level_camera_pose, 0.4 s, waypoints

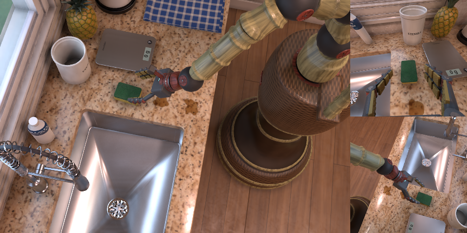R -69 1436 659, -66 72 21, 30 0 95, 95. Camera 2450, 5 93 36, 100 -5 0
R483859415434572521530500595095

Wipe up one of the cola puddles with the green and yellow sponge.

R481862415434572521530500596095
